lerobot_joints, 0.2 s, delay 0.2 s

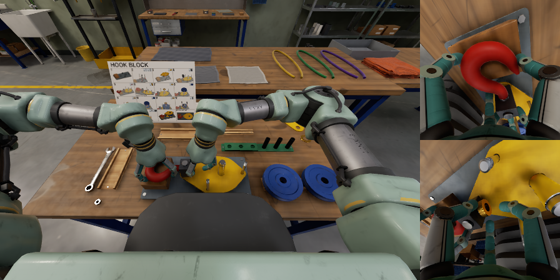R joints 87 14 -89 121 -126 96 48, 354 49 908, 0 21 -98, -87 -49 -10, 43, tips 0 -33 148, 24 14 147, -24 14 147. L joints 97 46 -105 135 -121 94 69, 352 185 891, -2 -2 -100, 99 16 -2, 95, tips 0 57 147, 50 -28 146, -44 -27 147. Torso joints 330. Base. Head 0 50. Camera 103 3 1360, 64 0 -77, 0 -100 0
{"right_j1.pos": 86.7, "right_j2.pos": 14.1, "right_j3.pos": -89.1, "right_j4.pos": 120.9, "right_j5.pos": -125.5, "right_j6.pos": 96.2, "right_j7.pos": 47.9, "right_grip.pos": 30, "right_thumb_x.pos": 0.0, "right_thumb_y.pos": -33.3, "right_thumb_z.pos": 148.1, "right_index_x.pos": 23.6, "right_index_y.pos": 14.0, "right_index_z.pos": 146.6, "right_middle_x.pos": -23.9, "right_middle_y.pos": 13.7, "right_middle_z.pos": 146.6, "left_j1.pos": 97.2, "left_j2.pos": 46.1, "left_j3.pos": -104.9, "left_j4.pos": 134.6, "left_j5.pos": -120.7, "left_j6.pos": 94.1, "left_j7.pos": 69.2, "left_grip.pos": 67, "left_thumb_x.pos": 0.0, "left_thumb_y.pos": 56.5, "left_thumb_z.pos": 146.5, "left_index_x.pos": 50.4, "left_index_y.pos": -28.4, "left_index_z.pos": 146.2, "left_middle_x.pos": -43.9, "left_middle_y.pos": -27.3, "left_middle_z.pos": 146.6, "t1.pos": 330.1, "forward.pos": 0.0, "left.pos": 0.0, "turn_left.pos": 0.0, "pan.pos": 0.1, "tilt.pos": 49.9}

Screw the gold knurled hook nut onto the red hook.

{"right_j1.pos": 87.6, "right_j2.pos": 12.8, "right_j3.pos": -87.5, "right_j4.pos": 127.1, "right_j5.pos": -125.9, "right_j6.pos": 98.6, "right_j7.pos": 54.3, "right_grip.pos": 28, "right_thumb_x.pos": 0.0, "right_thumb_y.pos": -27.9, "right_thumb_z.pos": 147.1, "right_index_x.pos": 23.9, "right_index_y.pos": 14.3, "right_index_z.pos": 146.7, "right_middle_x.pos": -23.9, "right_middle_y.pos": 14.4, "right_middle_z.pos": 146.6, "left_j1.pos": 97.3, "left_j2.pos": 45.8, "left_j3.pos": -104.8, "left_j4.pos": 134.4, "left_j5.pos": -120.6, "left_j6.pos": 94.3, "left_j7.pos": 69.4, "left_grip.pos": 56, "left_thumb_x.pos": 1.0, "left_thumb_y.pos": 32.7, "left_thumb_z.pos": 144.4, "left_index_x.pos": 18.3, "left_index_y.pos": -8.0, "left_index_z.pos": 139.3, "left_middle_x.pos": -24.1, "left_middle_y.pos": -12.2, "left_middle_z.pos": 142.7, "t1.pos": 330.3, "forward.pos": 0.0, "left.pos": 0.1, "turn_left.pos": 0.0, "pan.pos": 0.0, "tilt.pos": 49.9}
